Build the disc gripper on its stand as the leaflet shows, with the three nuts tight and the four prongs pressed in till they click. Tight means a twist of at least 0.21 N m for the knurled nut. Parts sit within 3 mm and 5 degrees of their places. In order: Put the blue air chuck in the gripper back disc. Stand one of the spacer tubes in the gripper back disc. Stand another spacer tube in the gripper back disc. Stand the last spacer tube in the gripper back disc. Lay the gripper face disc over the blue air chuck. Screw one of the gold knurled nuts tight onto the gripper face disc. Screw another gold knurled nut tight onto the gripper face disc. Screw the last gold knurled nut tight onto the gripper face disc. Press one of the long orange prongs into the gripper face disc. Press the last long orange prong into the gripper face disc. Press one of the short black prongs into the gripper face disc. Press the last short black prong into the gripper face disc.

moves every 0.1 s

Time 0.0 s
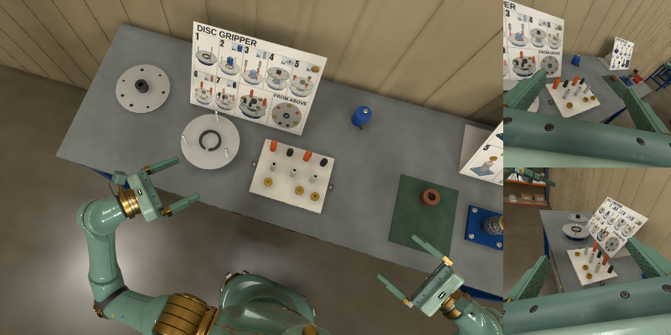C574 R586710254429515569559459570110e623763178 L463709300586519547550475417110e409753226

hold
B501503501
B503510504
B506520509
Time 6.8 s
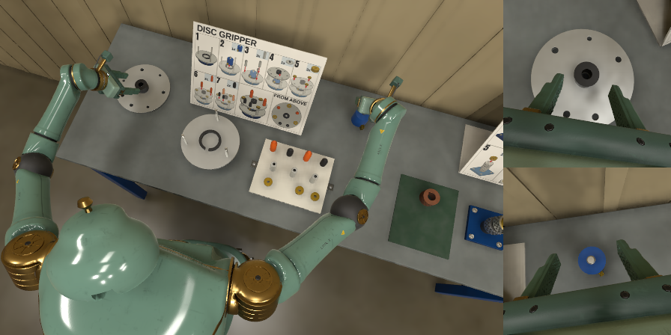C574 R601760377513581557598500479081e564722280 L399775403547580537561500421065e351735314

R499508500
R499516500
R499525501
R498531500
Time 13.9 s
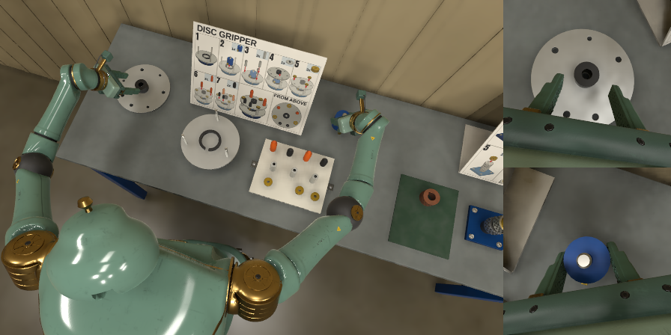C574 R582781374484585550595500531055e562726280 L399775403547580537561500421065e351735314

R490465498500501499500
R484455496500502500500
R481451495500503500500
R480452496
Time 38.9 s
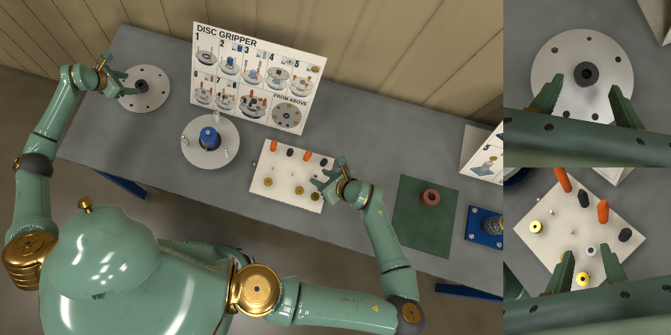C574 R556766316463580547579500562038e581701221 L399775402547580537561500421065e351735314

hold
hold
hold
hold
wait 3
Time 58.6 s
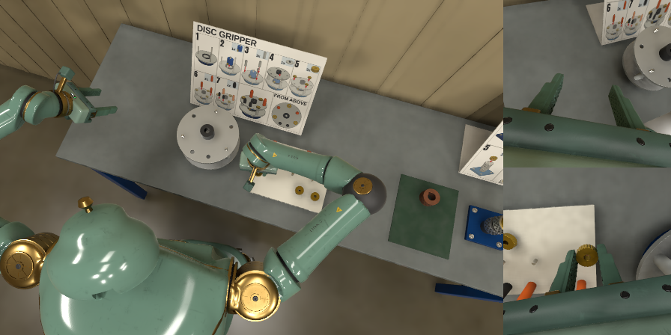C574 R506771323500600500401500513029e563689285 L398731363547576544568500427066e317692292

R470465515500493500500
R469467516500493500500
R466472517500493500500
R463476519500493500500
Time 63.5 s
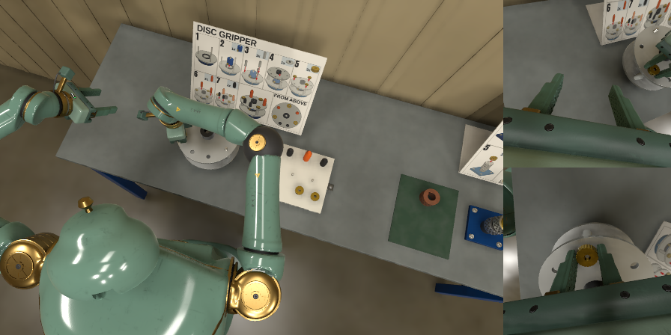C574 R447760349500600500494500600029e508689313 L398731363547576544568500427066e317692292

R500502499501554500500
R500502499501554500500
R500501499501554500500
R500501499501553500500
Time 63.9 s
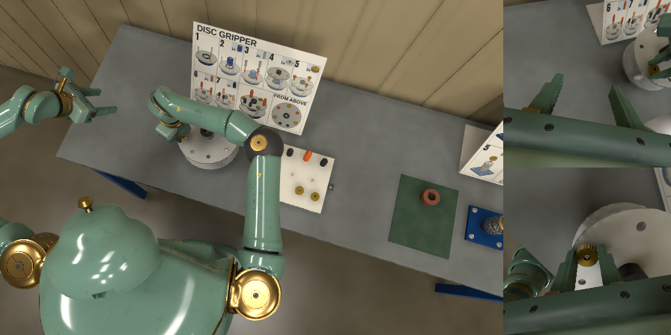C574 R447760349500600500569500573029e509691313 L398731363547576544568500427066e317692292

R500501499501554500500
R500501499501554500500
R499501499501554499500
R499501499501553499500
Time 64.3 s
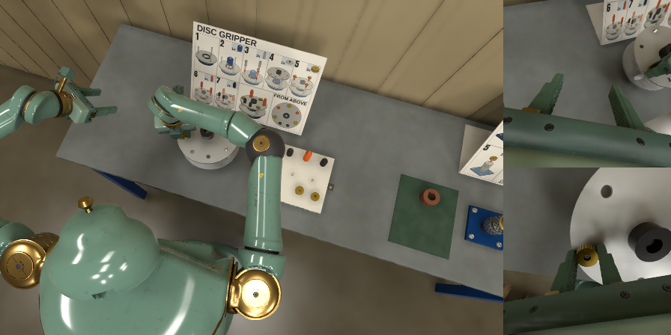C574 R447760349500600500600500500029e510693314 L398731363547576544568500427066e317692292

R499501499501553499500
R499501499501554499500
R499501499501554500500e501511500
R499501499501553500500
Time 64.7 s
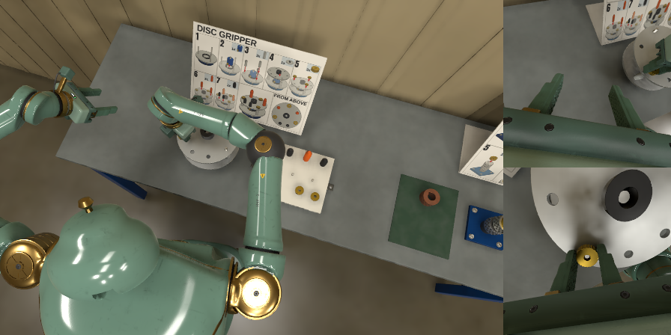C574 R448760349500600500569500427029e510697314 L399731363547576544568500427066e317692292

R499501499501553500500
R499501499501554500500
R499501499501554501500
R498500499501553501500
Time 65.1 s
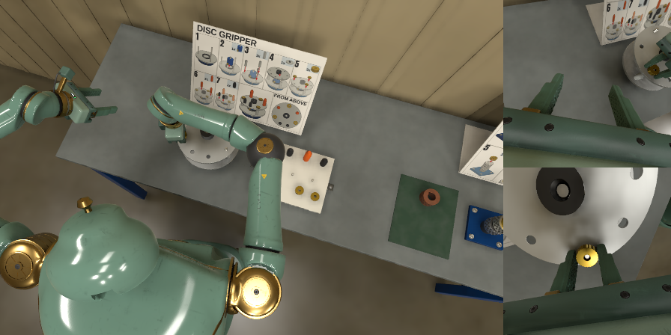C574 R448760349501600500495500400029e510700314 L398731363547576544568500427066e317692292

R498500499501553501500
R498500499501550501500
R498500499501531501500
R499500499501511500500
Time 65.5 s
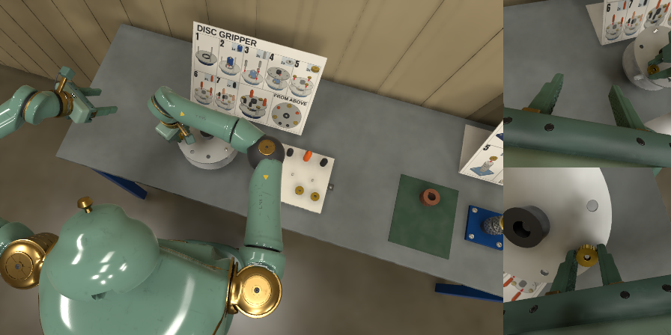C574 R448760349500600500434500425029e511704313 L399731363547576544568500427066e317692292

hold
hold
R498500499500500500510
R498500499500500500509
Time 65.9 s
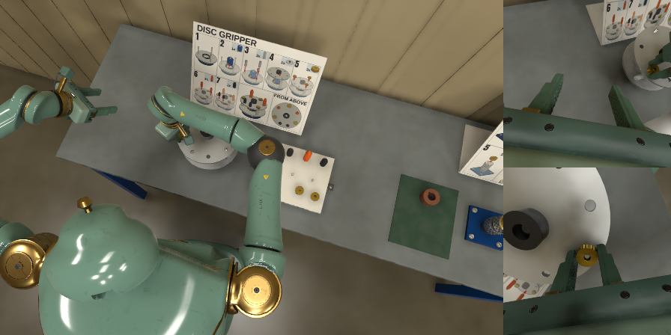C574 R447760348500600499433500426037e510704313 L399731363547576544568500427066e317692292

hold
hold
R501500500501496500500
R501500500500477500500
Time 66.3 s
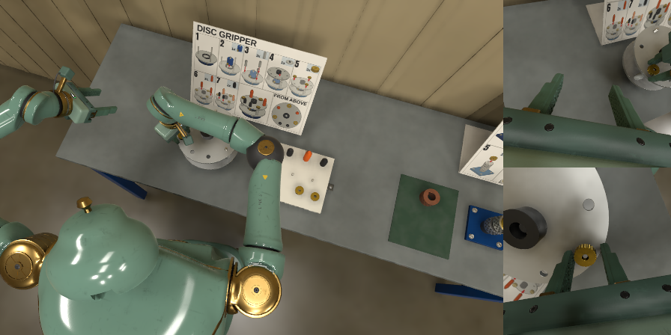C574 R447761348500600500435500424038e510704313 L398731363547576544568500427066e317692292

R501499499499457500500
R500499499499448500500
R500500499499447500500
R500499500500447500500
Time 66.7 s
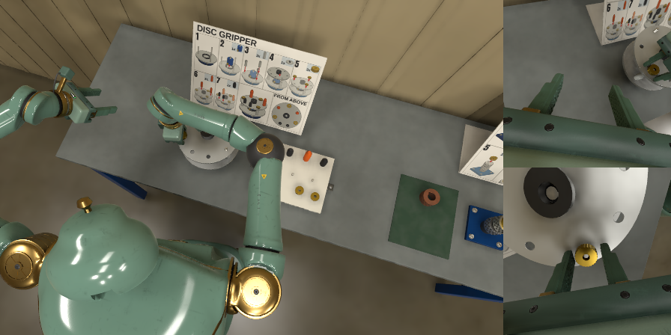C574 R447761348500600500502500400038e510700314 L398731363547576544568500427066e317692292

R500499500500446500500
R501499499499446500500
R501499499499447500500
R500499500499447500500
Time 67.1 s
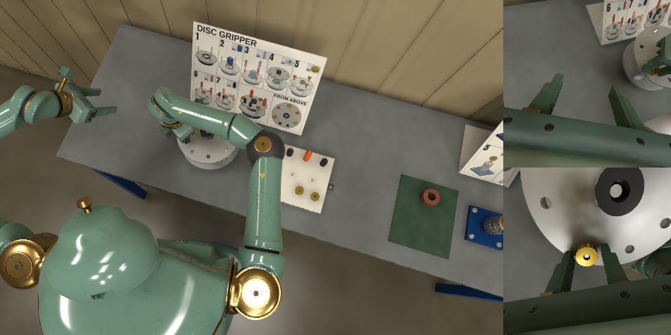C574 R447760348500600500575500433038e510696314 L398731363547576544568500427066e317692292

R500500499499447500500
R500499500499447500500e499497500
R500499500499446500500
R500500499500446500500
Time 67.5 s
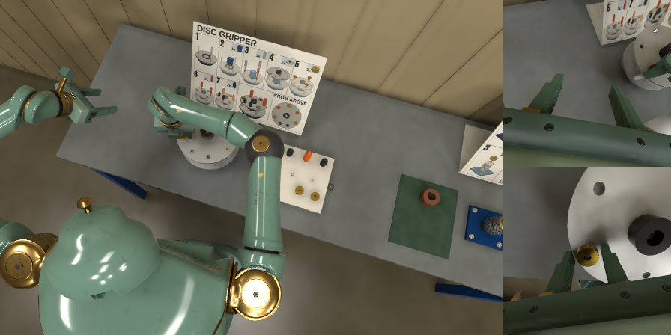C574 R447760348501600500600499509038e509694314 L398731363547576544568500427066e317692292

R500499499500446501500
R501499499499446500500
R501500500499447500500
R500500500499447500500
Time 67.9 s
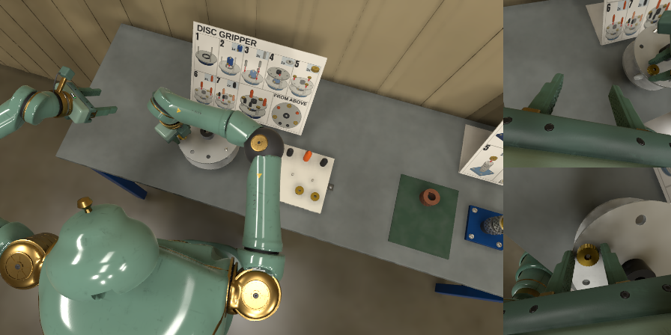C574 R447760348500600500561500579038e509691313 L398731363547576544568500427066e317692292

R500499500499446500500
R500499499499446500500
R500499500499447500500
R500499500499447500500
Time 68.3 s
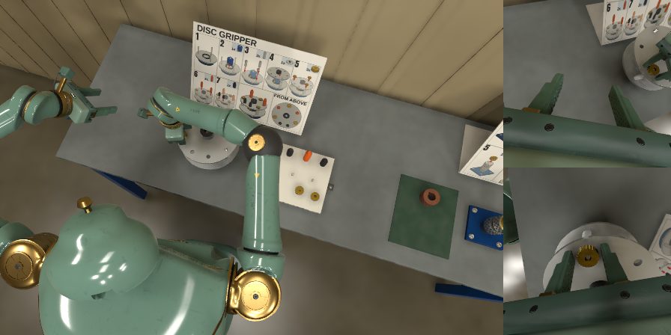C574 R447760348500600500483500599038e508688313 L398731363547576544568500427066e317692292

R500500499499447500500
R500500499499446500500
R500499499499446500500
R501499500499447500500
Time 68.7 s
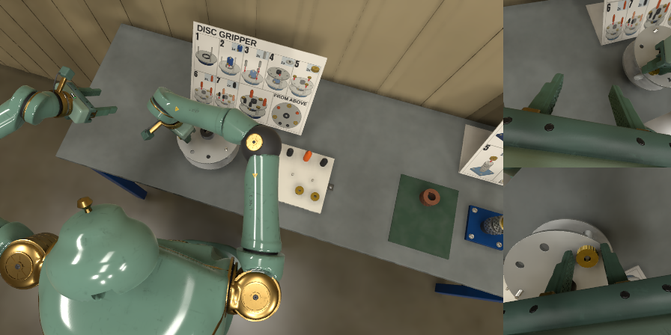C574 R447760348501600500416500555038e507686313 L398731363547576544568500427066e317692292

R501499500499447500500
R500499499499447500500
R500500499499450500500
R500500500499469500500
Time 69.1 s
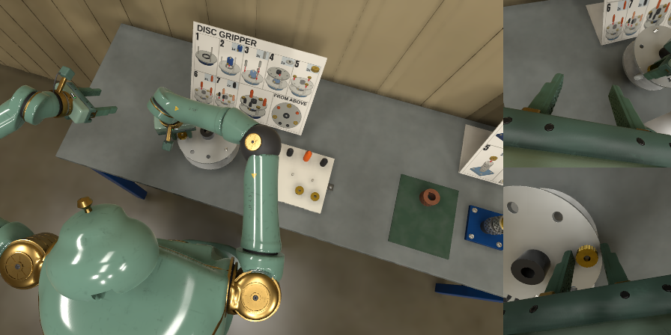C574 R447760348500600500402500478038e507685313 L398731363547576544568500427066e317692292

hold
R500499499500499500500
R500499499500500500482
hold
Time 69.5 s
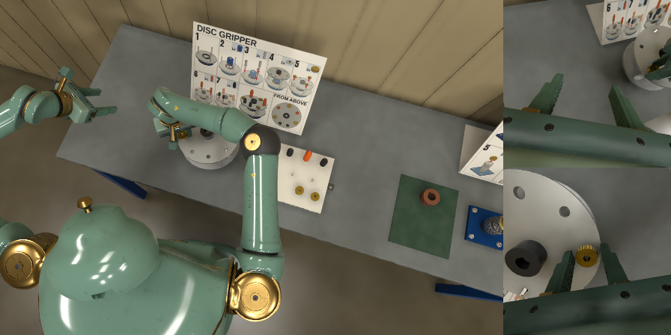C574 R447760348500600500405500469032e506685313 L398731363547576544568500427066e317692292

hold
hold
R500500499501504500500
R500500499501523500500
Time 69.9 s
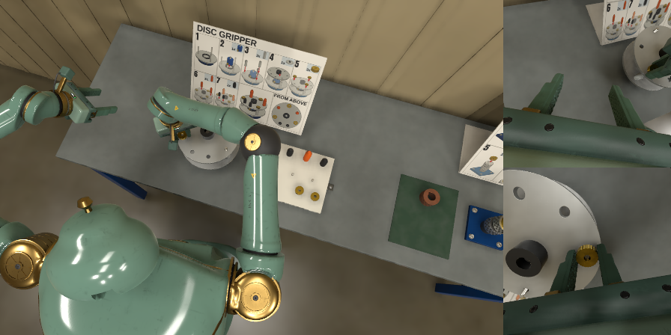C574 R447760348500600500404500471029e507685313 L398731363547576544568500427066e317692292

R500500499501543500500
R500500499501552500500
R500500499501554500500e503507501
R500500499501554500500
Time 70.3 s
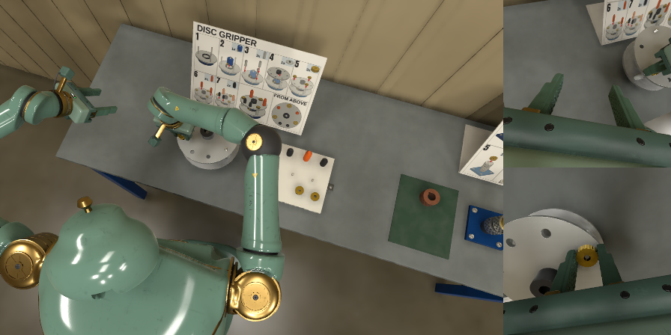C574 R447760348500600500410500543029e507687313 L398731363547576544568500427066e317692292

R500500499501554500500
R500500499501554500500
R500500499501554500500
R500500499501554500500
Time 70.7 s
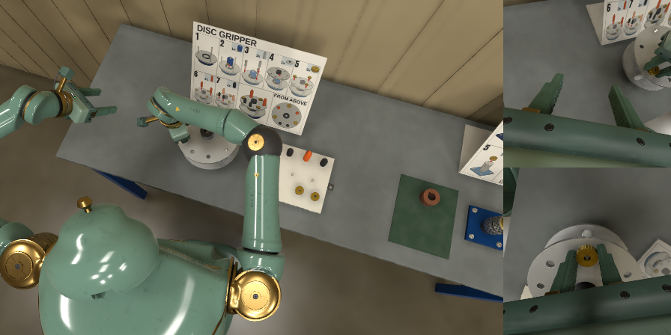C574 R447760349501600500470500596029e508688313 L398731364547576544568500427066e317692292

R500500499501554500500
R500500499501554500500
R500500499501553500500
R500500499502554500500
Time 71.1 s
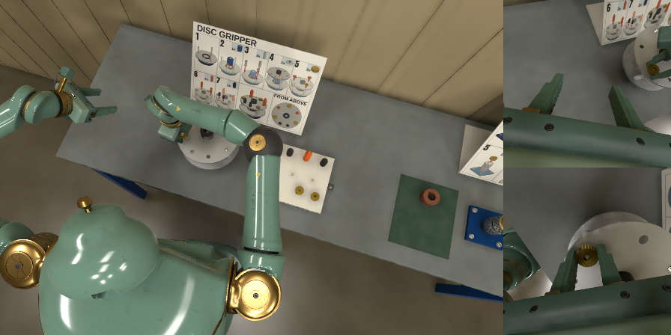C574 R447760349500600499550501587029e508690313 L398731364547576544568500427066e317692292

R500500499502554500500
R500500498501554500500
R500500498501553500500
R500500498501554499500
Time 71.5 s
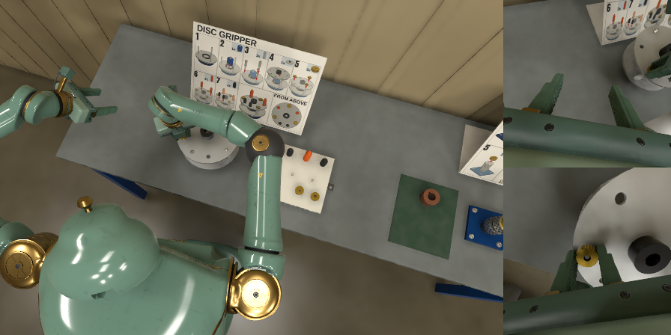C574 R447760349499600500598501522029e510693313 L398731364547576544568500427066e317692292

R500500498501554499500
R499500498501554499500
R499500498500553500500
R499500498500553500500
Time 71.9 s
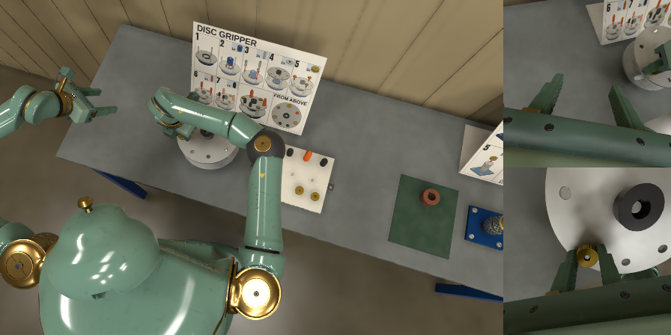C574 R448760349500600500582500443029e510695314 L399731364547576544568500427066e317692292

R499500498500554500500
R499500498501554500500
R498500498501553500500e501512500
R498499499501554500500
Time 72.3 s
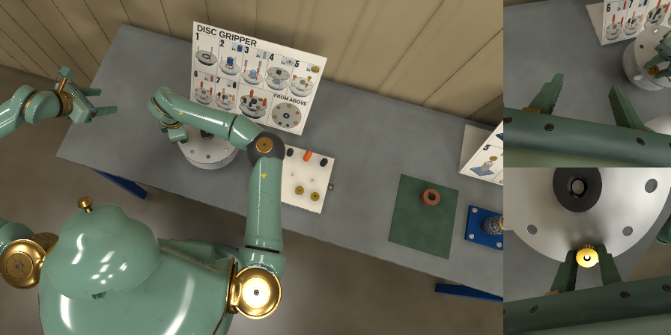C574 R448760349501600500515500401029e510699314 L399731364547576544568500427066e317692292

R498499499501554501500
R498499499501553501500
R498499499501550501500
R499499499501531501500
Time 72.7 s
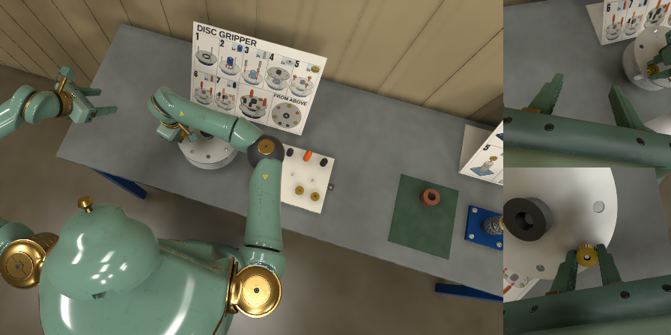C574 R448761349501600500439500421028e510703314 L399731364547576544568500427066e317692292

hold
R499499499500501500500
R499499499500500500500
hold
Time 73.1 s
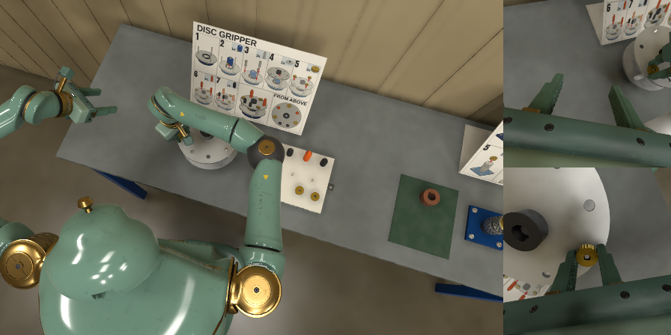C574 R448761349500600500431500427028e511704313 L398731363547576544568500427066e317692292

R499499499500499500510
hold
R499499499
hold
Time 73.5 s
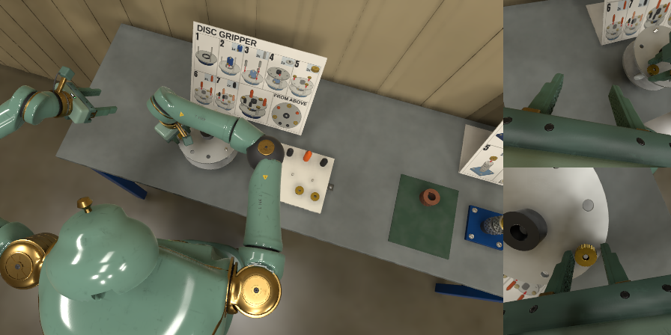C574 R447760348500600500432500427038e510704314 L398731363547576544568500427066e317692292

R500500500500496500500
R500500500500477500500
R500499499500457500500
R501499499500448500500
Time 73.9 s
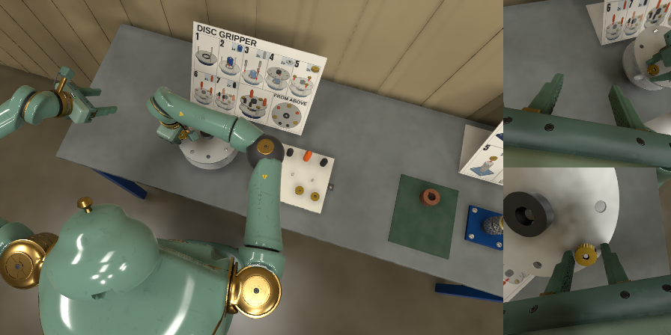C574 R447761348500600500460500408038e510702314 L398731363547576544568500427066e317692292

R501499500499447500500
R501500500499447500500
R500500500499447500500
R500500499499446500500
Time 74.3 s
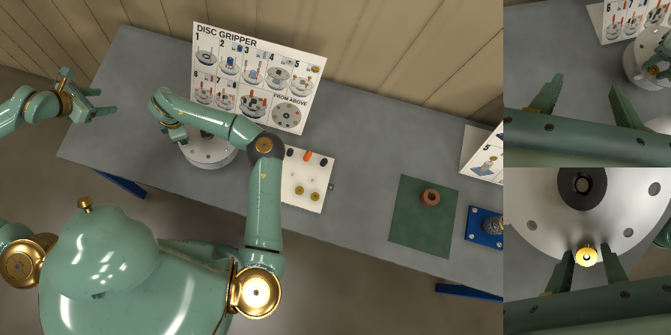C574 R447761348500600500540500408038e510698314 L398731363547576544568500427066e317692292

R500499499500446500500
R500499500500446500500
R500499500499446500500
R500499499499447500500
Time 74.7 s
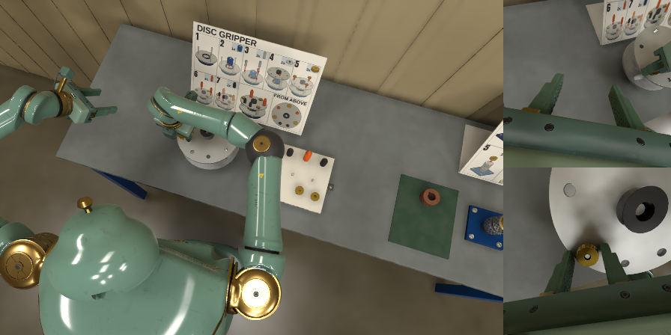C574 R447760348500600500594500467038e509694314 L398731363547576544568500427066e317692292

R500500499499447500500
R501500500499447500500
R500499500499446500500
R500499499499446500500
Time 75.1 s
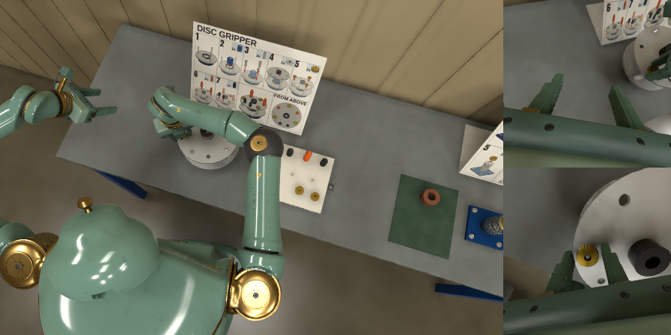C574 R447761348501600500588500547038e508691313 L398731363547576544568500427066e317692292

R500499500500447501500
R501500500499447501500
R501500499499447500500
R500499499499447500500
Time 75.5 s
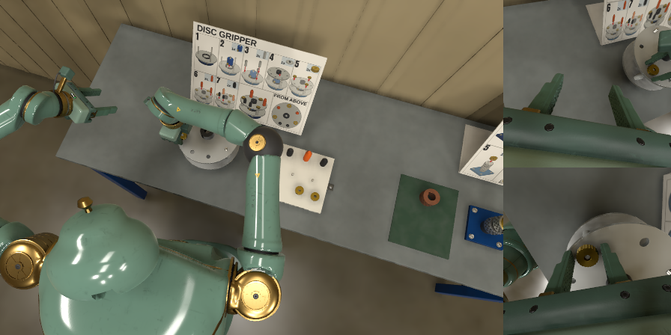C574 R447761348500600500526500597038e508689313 L398731363547576544568500427066e317692292

R500499500500446500500
R500499500499446500500
R500500499499447500500
R500500499499447500500
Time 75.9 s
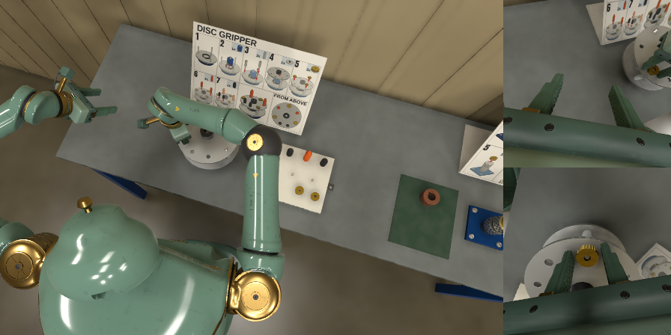C574 R447761348500600500447500585038e507687313 L398731363547576544568500427066e317692292

R501499500499447500500
R500499500499446500500
R500500499499446500500
R500500499499446500500
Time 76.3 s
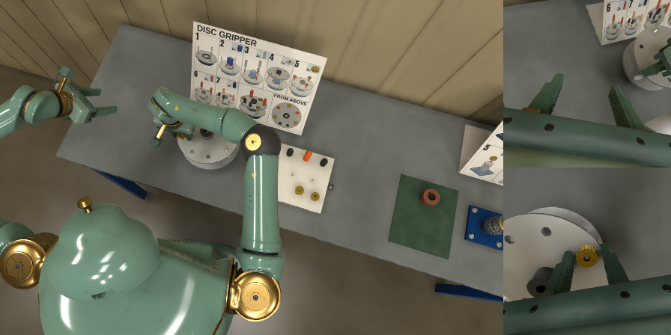C574 R447761348500600500402500518038e507686313 L398731363547576544568500427066e317692292

R500499500499451500500
R500499500500469500500
hold
R501499499500499500500
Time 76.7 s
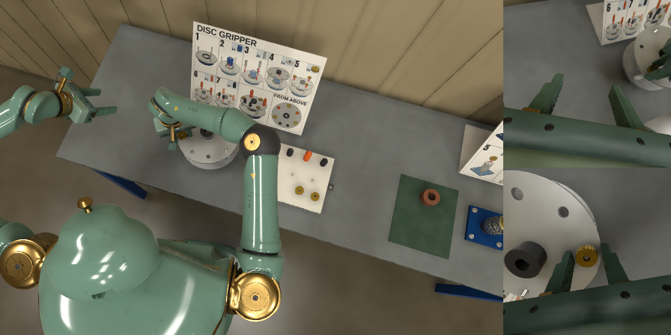C574 R447761348500600500404500471038e506685313 L398731363547576544568500427066e317692292

R500499499500500500481
hold
R500500500
hold
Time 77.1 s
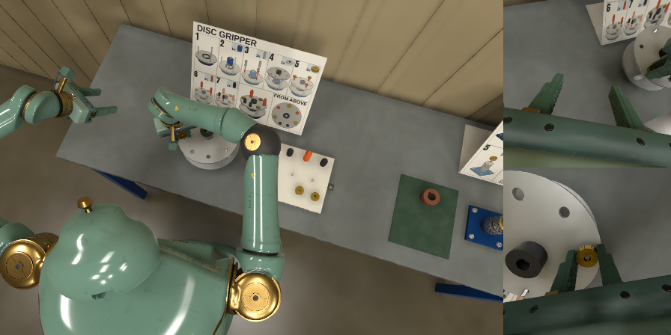C574 R447760348500600500404500471028e507685312 L398731363547576544568500427066e317692292

R500500500500504500500
R500500500500523500500e501505501
R500500500501543500500
R500500500501552500500
